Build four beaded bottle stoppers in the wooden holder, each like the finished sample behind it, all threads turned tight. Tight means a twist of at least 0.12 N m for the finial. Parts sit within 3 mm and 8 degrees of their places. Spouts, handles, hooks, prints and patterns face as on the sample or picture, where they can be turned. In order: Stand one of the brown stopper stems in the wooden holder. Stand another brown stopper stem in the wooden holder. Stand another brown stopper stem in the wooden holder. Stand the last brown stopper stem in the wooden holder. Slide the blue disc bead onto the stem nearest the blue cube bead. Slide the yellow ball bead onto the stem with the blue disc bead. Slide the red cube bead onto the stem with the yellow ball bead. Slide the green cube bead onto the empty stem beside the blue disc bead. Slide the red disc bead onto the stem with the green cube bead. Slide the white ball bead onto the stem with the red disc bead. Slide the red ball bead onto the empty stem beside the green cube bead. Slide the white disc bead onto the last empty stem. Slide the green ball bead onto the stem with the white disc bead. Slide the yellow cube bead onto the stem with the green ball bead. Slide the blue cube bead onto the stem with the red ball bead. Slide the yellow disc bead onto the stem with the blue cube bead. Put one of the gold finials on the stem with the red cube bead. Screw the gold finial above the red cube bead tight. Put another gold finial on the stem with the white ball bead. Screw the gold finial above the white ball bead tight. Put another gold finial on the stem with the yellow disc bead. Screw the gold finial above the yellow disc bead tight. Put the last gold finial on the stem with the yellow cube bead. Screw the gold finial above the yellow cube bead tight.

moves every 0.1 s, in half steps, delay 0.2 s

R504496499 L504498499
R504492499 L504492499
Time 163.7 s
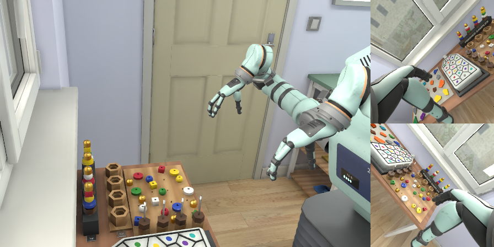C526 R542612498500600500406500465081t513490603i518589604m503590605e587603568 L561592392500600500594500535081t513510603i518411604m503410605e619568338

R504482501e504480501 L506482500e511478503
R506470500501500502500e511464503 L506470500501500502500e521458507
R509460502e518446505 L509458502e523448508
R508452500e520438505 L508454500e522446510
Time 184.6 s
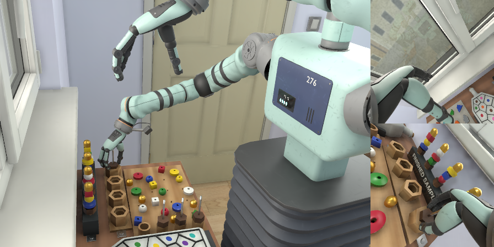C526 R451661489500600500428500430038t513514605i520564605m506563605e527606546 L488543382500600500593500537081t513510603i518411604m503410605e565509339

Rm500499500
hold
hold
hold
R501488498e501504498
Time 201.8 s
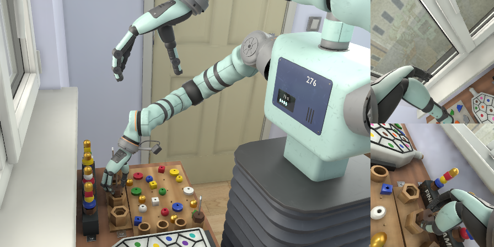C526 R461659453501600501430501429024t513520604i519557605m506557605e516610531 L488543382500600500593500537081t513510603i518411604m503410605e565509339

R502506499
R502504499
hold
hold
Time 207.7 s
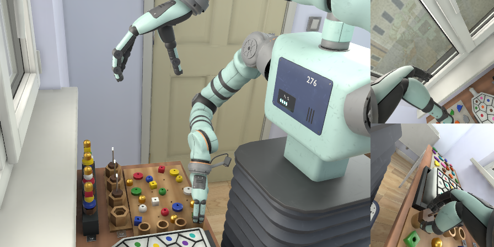C526 R521661433501600500487500401027t513519605i520559605m506558605e527619529 L488543382500600500593500537081t513510603i518411604m503410605e565509339

Rt501513497i499496499m500495498
Ri499495499
R502488499t501513497i499493499m499493498
R502474499
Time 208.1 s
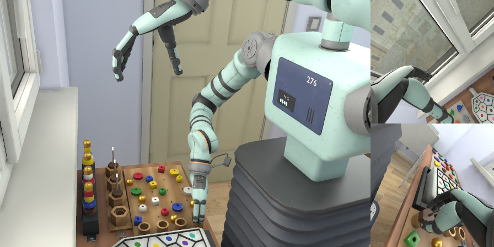C526 R521661433501600500487500401025t513521604i520559605m506558605e527619529 L488543382500600500593500537081t513510603i518411604m503410605e565509339

R502460499
R500448500m500493498
R488454501502498499500
R467476501502494499500
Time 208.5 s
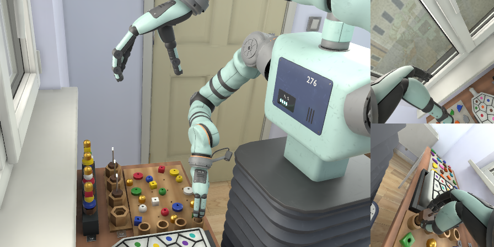C526 R521653433500600500487500401025t513521604i519558605m505558605e524617529 L488543382500600500593500537081t513510603i518411604m503410605e565509339

R444494501500488500500
R418498504500482500500
R402498505500480500500e449454496
R395498505498478501500e455460488
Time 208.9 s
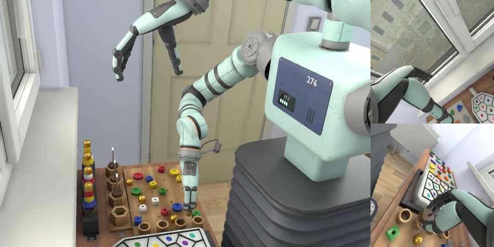C526 R512651433501600501494501400025t513521604i519558605m505558605e517612529 L488543382500600500593500537081t513510603i518411604m503410605e565509339

R395496505499478502500e457464481
R395494505501478502500e460470470
R399496504500480500500
R405498502500480500500
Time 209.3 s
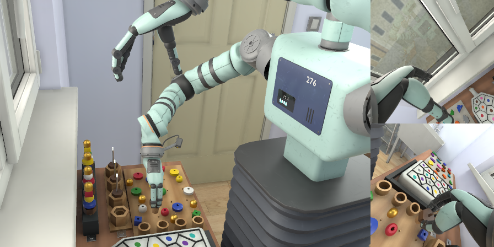C526 R485651434501600501513500401025t513521604i519558605m505558605e505601525 L488543382500600500593500537081t513510603i518411604m503410605e565509339

R421496501501482502500
R447496503499488502500
R471496502501494502500
R492496500
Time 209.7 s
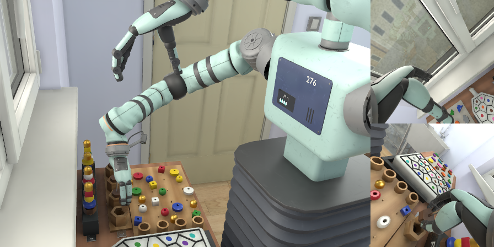C526 R467651435501600500525500403025t513521604i519558605m505558605e499598516 L488543382500600500593500537081t513510603i518411604m503410605e565509339

R501496502501500502500
R502498501t500513497i500494499
hold
R504502501
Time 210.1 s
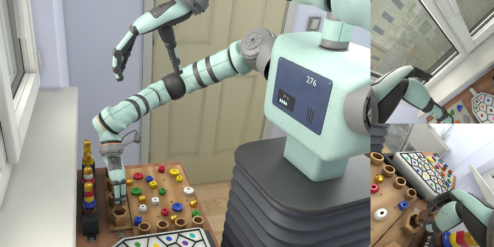C526 R466651435500600500526500403025t513521604i520558605m505558605e499598515 L488543382500600500593500537081t513510603i518411604m503410605e565509339

R504508501500496500500
R504514501500494500500
R504522501
R504528499
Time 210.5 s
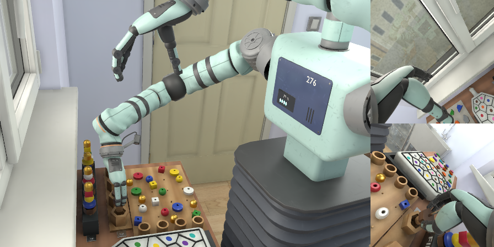C526 R466653435500600500528500404025t512521604i520558605m505558605e499599515 L488543382500600500593500537081t513510603i518411604m503410605e565509339

R502528499
R502522501
R502514501
R502508499
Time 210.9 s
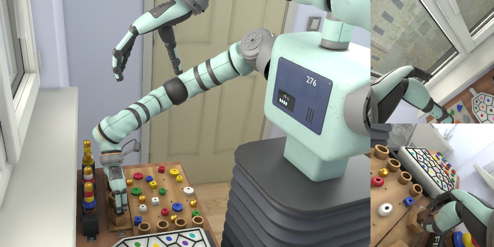C526 R466660435501600500529500404025t512521604i520558605m505558605e501602512 L488543382500600500593500537081t513510603i518411604m503410605e565509339

R502504499
R502502499
hold
hold
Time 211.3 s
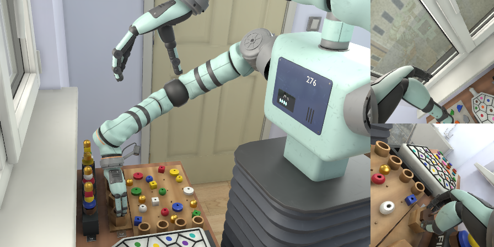C526 R466661435500600500528500404025t512521605i520558605m505558605e501603512 L488543382500600500593500537081t513510603i518411604m503410605e565509339

hold
Rt500507498i500497499m500497499
Rt499500500i500500501m500499500
Rt500499500i500501500m500501500
Rt500498500i500502500m500502500
Rt500499500i500503500m500503500
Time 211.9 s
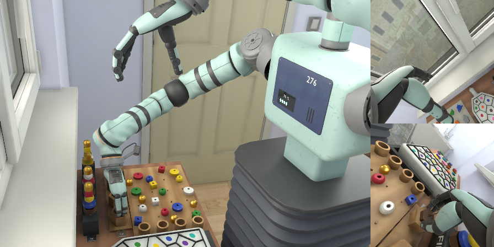C526 R466661435500600500528500404025t512520604i520558605m506558605e501603512 L488543382500600500593500537081t513510603i518411604m503410605e565509339

Rt500498500i500504500m500503500
Rt500492500i500511500m500510500
Rt501492500i500514500m500512500
Ri500513500m500512500
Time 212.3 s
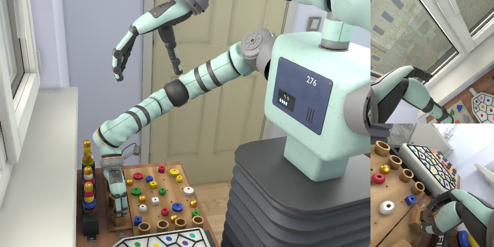C526 R466661435500600500529500404030t512517605i520560605m506561605e501603512 L488543382500600500593500537081t513510603i518411604m503410605e565509339

Ri500503500m500503500
Ri500498500m500499500
Rm500497500
Ri500498500
